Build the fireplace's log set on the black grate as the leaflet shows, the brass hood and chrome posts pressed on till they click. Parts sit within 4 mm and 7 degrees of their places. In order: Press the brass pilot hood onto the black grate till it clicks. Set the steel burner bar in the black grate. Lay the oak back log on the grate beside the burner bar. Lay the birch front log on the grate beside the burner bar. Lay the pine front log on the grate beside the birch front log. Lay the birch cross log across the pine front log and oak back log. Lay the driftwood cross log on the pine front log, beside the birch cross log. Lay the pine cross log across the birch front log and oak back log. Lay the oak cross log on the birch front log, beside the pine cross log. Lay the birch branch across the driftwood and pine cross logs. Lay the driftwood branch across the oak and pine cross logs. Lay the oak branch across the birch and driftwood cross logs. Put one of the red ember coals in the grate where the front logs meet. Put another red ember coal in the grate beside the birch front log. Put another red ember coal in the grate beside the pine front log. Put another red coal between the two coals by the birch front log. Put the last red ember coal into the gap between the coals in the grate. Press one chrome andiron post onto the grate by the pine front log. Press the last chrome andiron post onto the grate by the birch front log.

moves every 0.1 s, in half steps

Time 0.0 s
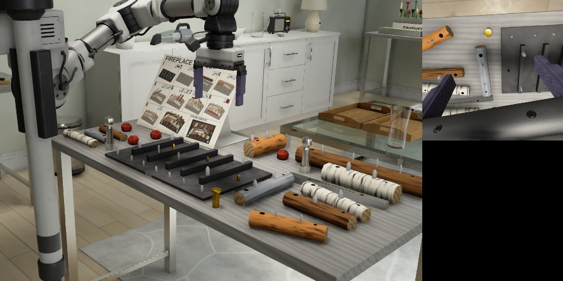C517 R503572559500600500420500560110e440527622

hold
R500506500
R503512499
R506530500
R509546499
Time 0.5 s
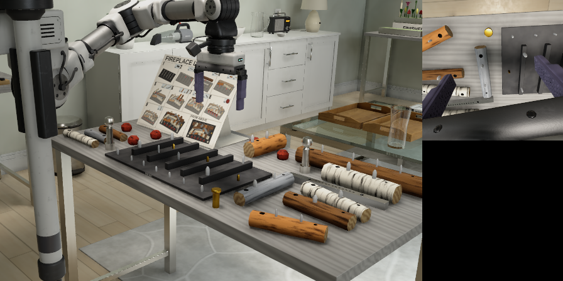C517 R504575559500600500420500560110e440529623

R513570498500502500500
R518586498500502500460
R520602499500502500460
R520608499500502500460
R520608499500502500462
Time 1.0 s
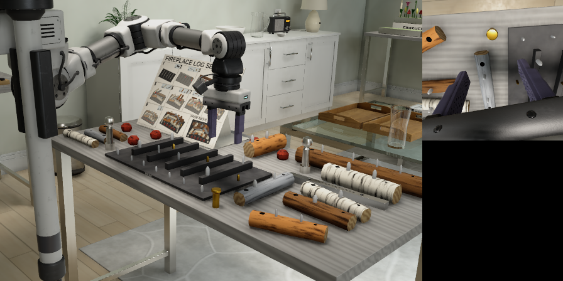C517 R508599558500600500421500561060e445539624

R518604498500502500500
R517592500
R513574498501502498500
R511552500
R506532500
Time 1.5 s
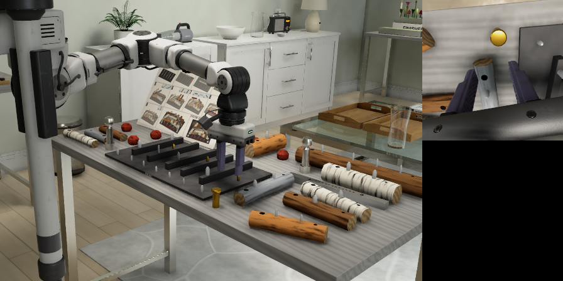C517 R512618558500600500422500562044e449549623

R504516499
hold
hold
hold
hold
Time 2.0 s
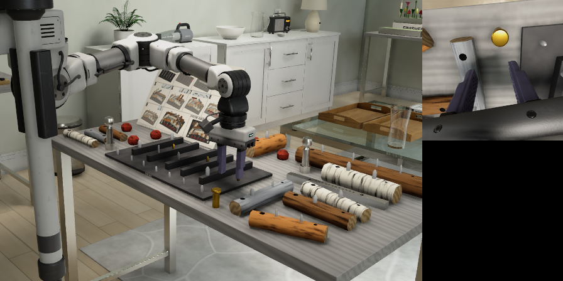C517 R512619558500600500422500562044e450550623

R489506496
R477516492
R462534487
R457546485
R464554487
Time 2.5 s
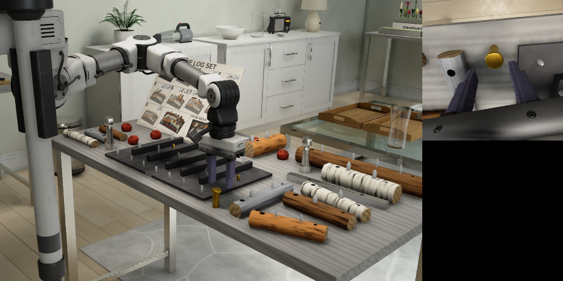C517 R505626555500600500422500562044e448552624

R479550493
R492536497
R498520499
R500508500
hold
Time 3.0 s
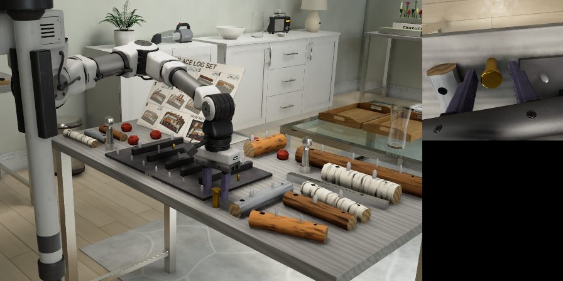C517 R503633555500600500422500562044e448556625

hold
R500500500500500500460
R500500500500500500460
R500500500500500500460
R500500500500500500462
hold
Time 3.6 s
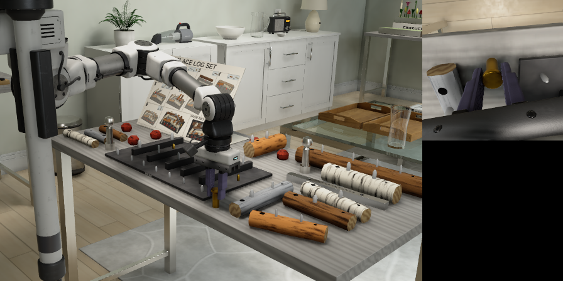C517 R503633554500600500422500562024e449556625

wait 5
R500496500
R501490503
R505480510499496502500
R510472520499492502500
R517464536500484500500
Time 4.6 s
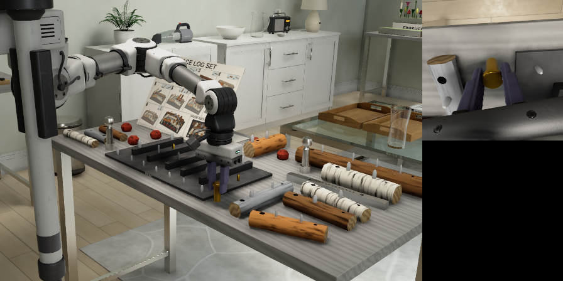C517 R504628557499600500419500559024e447554625

R524462551500476500500
R533462569500468500500
R540464584500462500500
R542466589502460501500
R541470587502460501500
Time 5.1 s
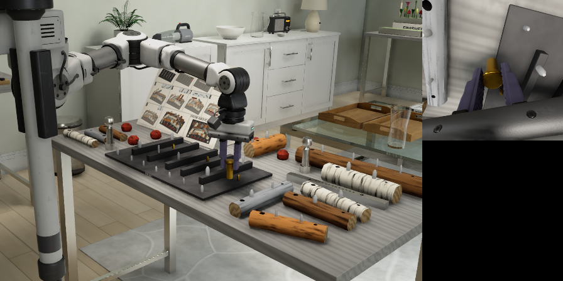C517 R513619576499600500406499533024e441550628

R535476574503466499500
R527482561501474498500
R519488541501482498500
R512492526500488500500
R507496511
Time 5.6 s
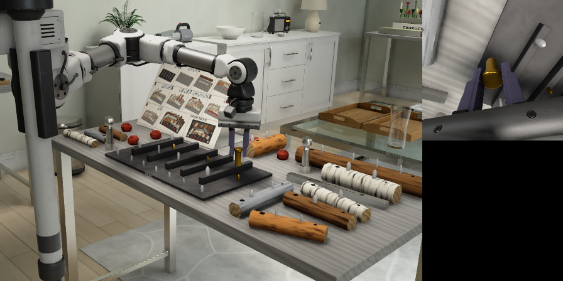C517 R518616588499600500401499515024e439548629

hold
hold
hold
R500508506
R501518515501500498500
R502530524
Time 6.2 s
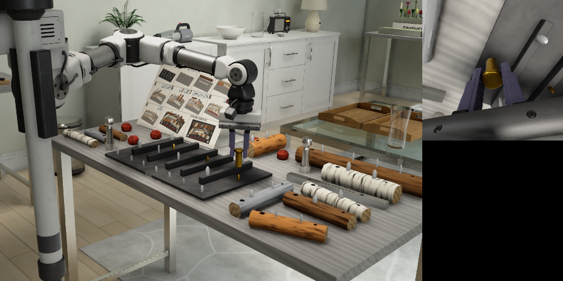C517 R519618590500600500401500515024e438549630

R501538526
R500532519
R500522511
hold
hold
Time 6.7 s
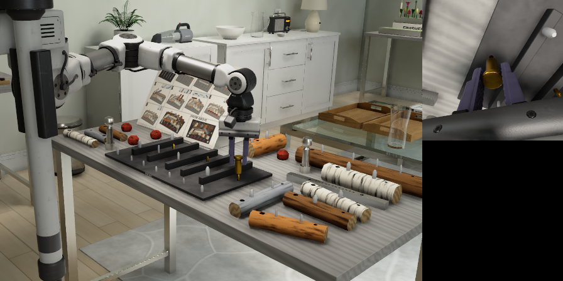C517 R519624593500600500401500515024e437552630

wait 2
R501502498
R503504499
R502508501
R500510500
R500510500
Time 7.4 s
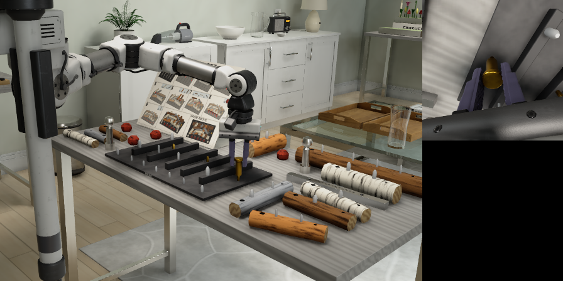C517 R519626593500600500401500515024e438553630

R500510500
R500510500
R500512500
R500512500
R500512500
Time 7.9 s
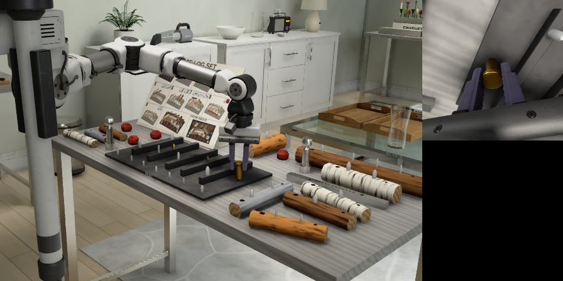C517 R519628593500600500401500515024e438554630

R500510500
R500510500
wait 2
R500508500
R500512500
R500516500
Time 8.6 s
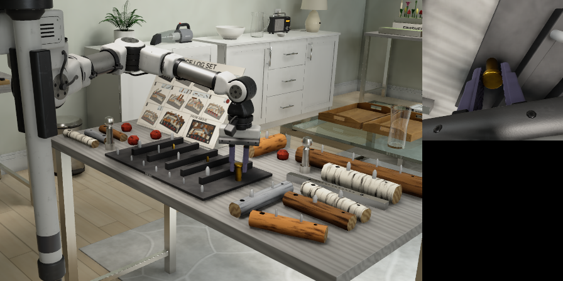C517 R519629593500600500401500515024e438555630

R498520499
R498526499
R498530499
R500532500
R500534500
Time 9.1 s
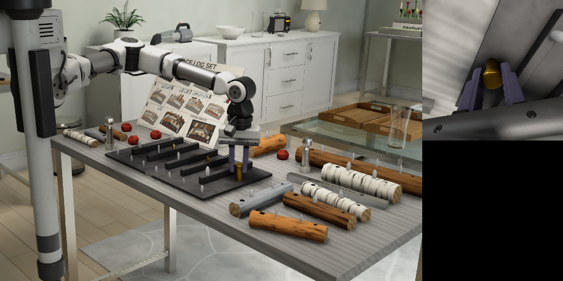C517 R519630593501600501401501515024e438555630

hold
hold
R497524501
R497514501
R498506499
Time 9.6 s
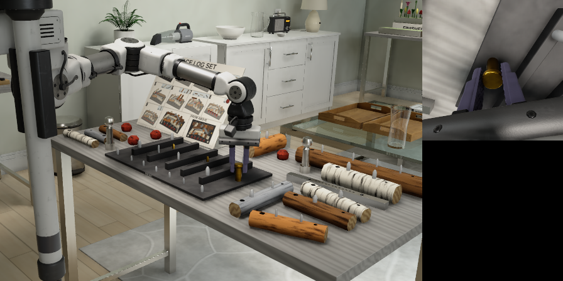C517 R519630593501600500401501515024e438555630

R498500499
hold
R498498499
hold
hold
R498500499499500502510
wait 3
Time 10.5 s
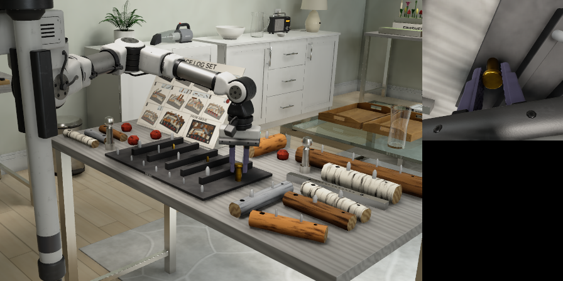C517 R519630593501600500401501515024e438555630

hold
hold
hold
hold
R500492500
R500482500
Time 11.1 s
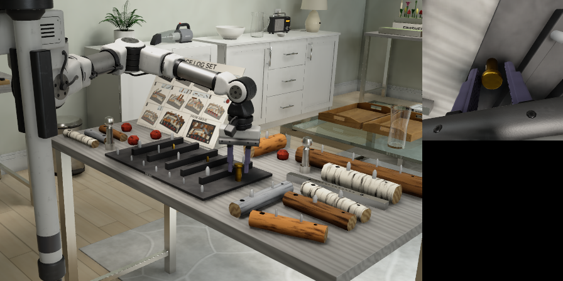C517 R519629593500600500401500515034e438555630

R499464502500498500500
R499452504499496502500
R499444508500486500500
R498446512500476500500
R494458521500462500500
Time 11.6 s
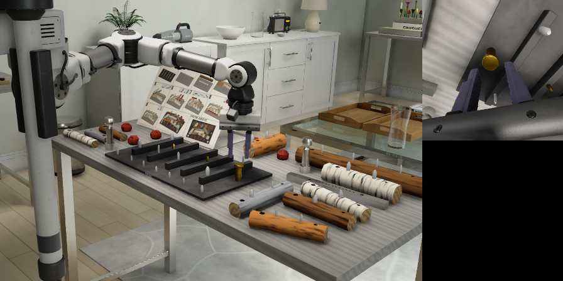C517 R519618594500600500400500506034e437549630

R492472529500450500504
R492490535500440500500
R491498537500434500500
R490504541500430500500e480506510
R490506541500430500500e478502509
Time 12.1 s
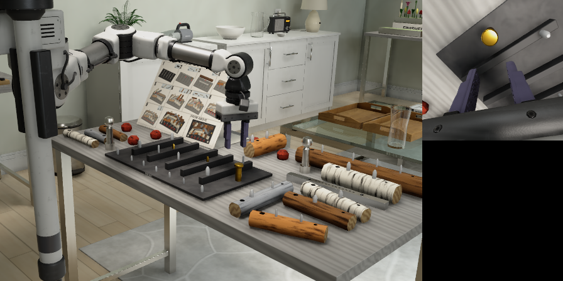C517 R517615603500600500410500456038e432546632

R490508539500432500500e483500507
R491506537500436500500
R493504531500446500500
R496504524500458500500
R496502516500472500500
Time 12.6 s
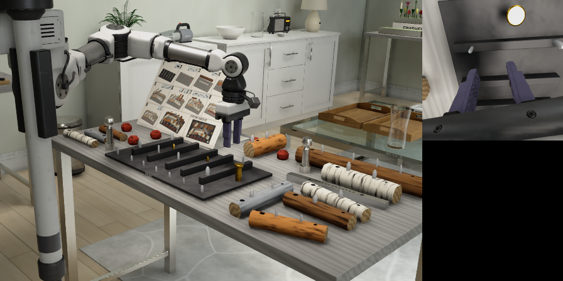C517 R515616611500600499442499418038e428546633

R497502509500482500500
hold
hold
hold
B501498499
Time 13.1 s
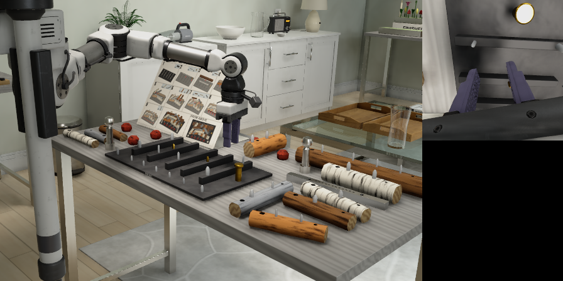C517 R514616612500600499449499414038e427546634

B503494497
B507487493
B511480489
B515472486
B517467483
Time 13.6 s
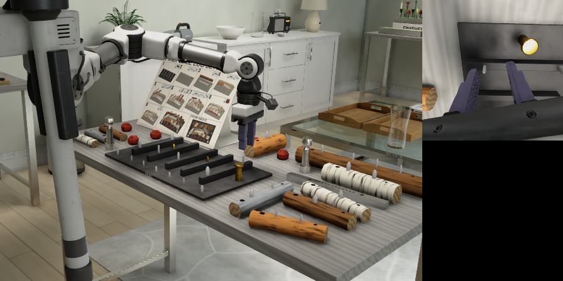C517 R528616606500600499446499416038e439546631

B520462481
B521459479
B523456478
B523455477
B523455477
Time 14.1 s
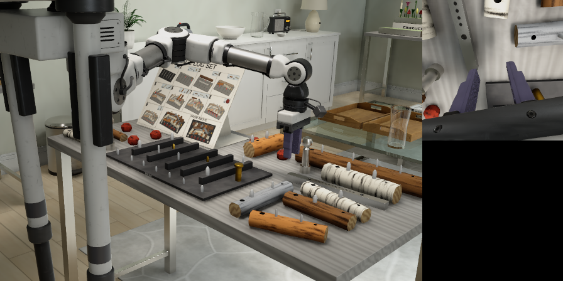C517 R559617589499600499440499420038e471546621

B522457478
B521460479
B519464481
B516469484
B513475487
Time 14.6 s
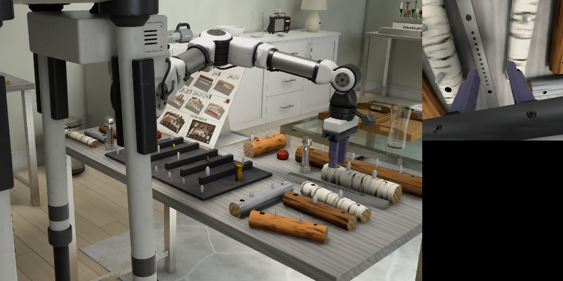C517 R585617573499600500435499424038e501546610

B510482490
B506489494
hold
hold
hold
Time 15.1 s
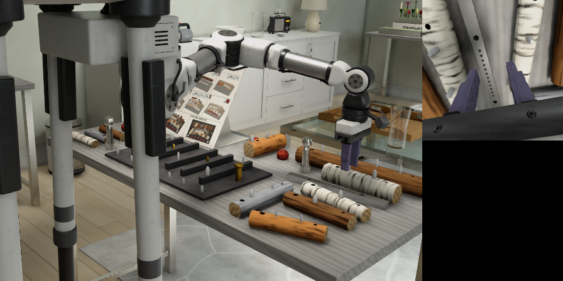C517 R590616569499600500434499425038e509546606

hold
hold
hold
hold
R497510508
R495522515
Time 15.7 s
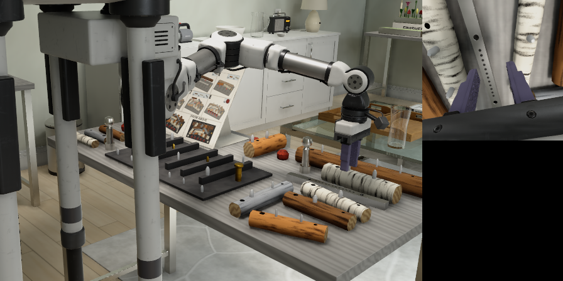C517 R590618570499600499434499425038e508546606

R487540529
R483556541
R482568545
R485572541
R490564528
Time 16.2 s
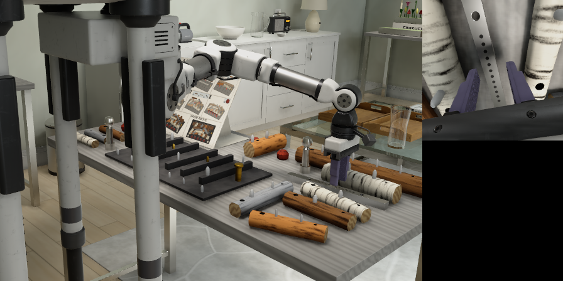C517 R586632579499600499434499425038e504553610

R494554517503500499500
R498534506
R499518502
R500506500
hold
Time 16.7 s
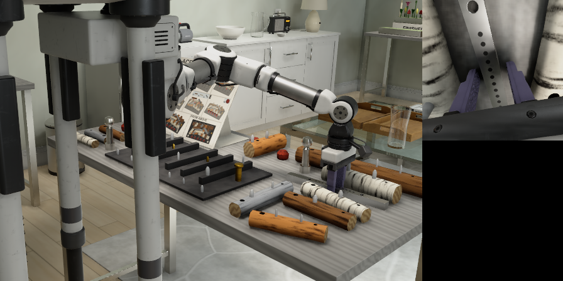C517 R585639580500600500434500425038e503557610

hold
R500500500500500500462
hold
hold
hold
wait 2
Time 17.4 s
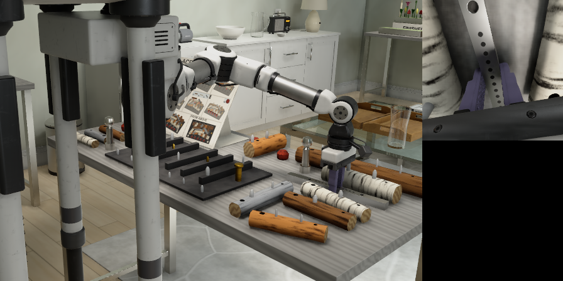C517 R585639580500600500434500425022e503557610

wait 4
R495492502
R487484508
R474466514498500499500
R459450519
R444432527500502500500
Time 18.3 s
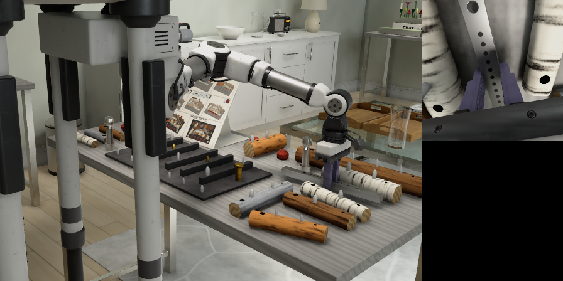C517 R581633582500600499434500425022e498553612

R435420534
R428412536499502502500
R425412539
R422416540499502502500
R417426542
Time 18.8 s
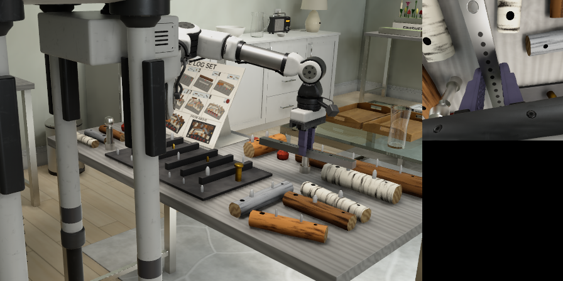C517 R563613591500600500432500426022e477541615

R412440545500502500500
R407456547500502500500
R399474551499504502500
R394488553
R391496555499502502500
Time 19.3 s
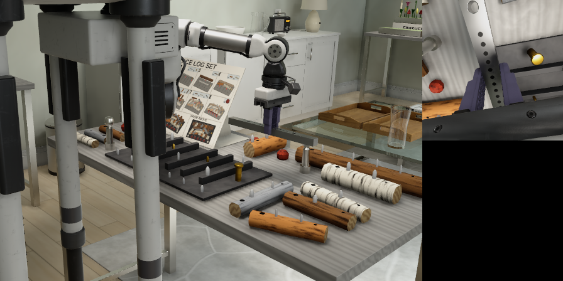C517 R539603603500600500430500428022e450536613

R391498555500502500500
R389500554500502500500
R391500556500502500500
R391502556500504500500
R391506555
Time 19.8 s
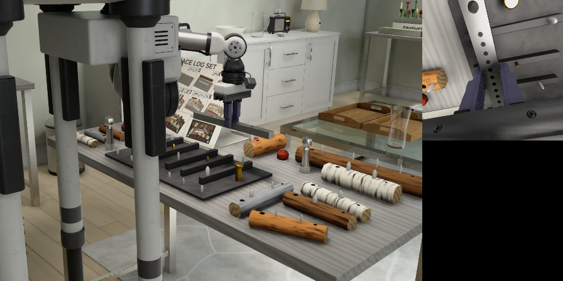C517 R512603617500600500429500430022e422538604

R392512553499502502500
R399516551499502502500
R412518545
R430516536
R451510523
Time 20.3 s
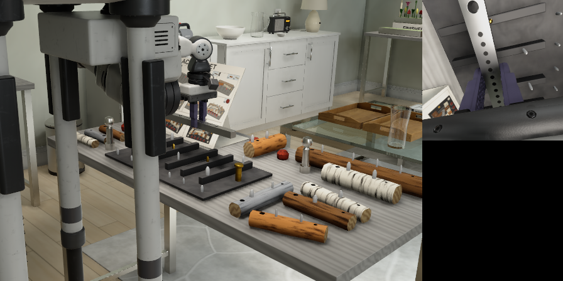C517 R488607629500600499428500431022e406542593

R469506515500502500500
hold
hold
R500498500
hold
hold
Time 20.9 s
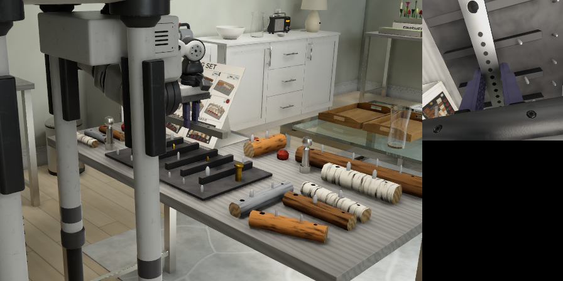C517 R484608630500600499427500432022e403543591

R500508500502500501500
R502520501
R500542500
R500558500500498500500
R499564497e501542509
